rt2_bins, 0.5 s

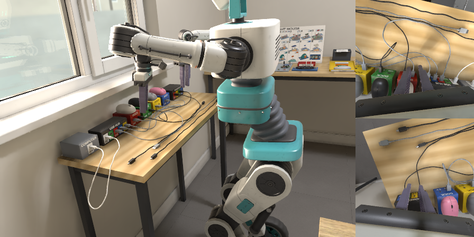R 435 -338 88, 11 -5 -99, 41 91 0, 25. L 467 71 89, 13 3 -99, -25 97 0, 24. Base. Camera -148 1071 471, 39 -85 -36, -92 -38 -9

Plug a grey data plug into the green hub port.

0 90 114 131 127 128 57 206 97 166 130 128 128 199 206 128 128 128
